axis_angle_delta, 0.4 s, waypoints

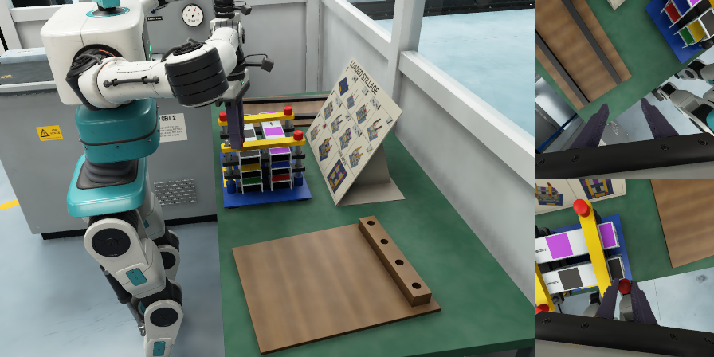R 334 -183 1017, 0 -1 -100, -42 -91 1, 24. L 380 320 1037, 0 0 -100, -56 -83 0, 68. Base. Camera 232 -1161 1539, 15 83 -55, 98 -20 -4

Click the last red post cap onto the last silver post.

right position: -3.8 3.9 1.5; rotation: 0.07 0.05 1.00 5.7; gripper: 0.0
left position: -0.1 0.0 0.0; rotation: -0.97 -0.23 -0.01 0.1
base: 0.0 0.0 0.0
